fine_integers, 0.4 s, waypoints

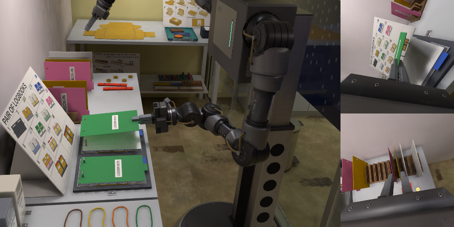R 620 -467 1159, 57 -5 -82, -8 -100 0, 20. L 463 61 947, 99 -6 -9, -10 -4 -99, 1. Base. Camera 613 1293 1616, -20 -87 -46, -98 20 5
62038,-46722,115878,29719,-1186,9348,1958,46344,6105,94736,-12845,13026,-12394,83,0,0,0

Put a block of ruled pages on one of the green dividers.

62421,-49861,108878,29411,-2278,9246,1958,45835,6616,92536,-12426,13167,-12102,0,-1,6,-5
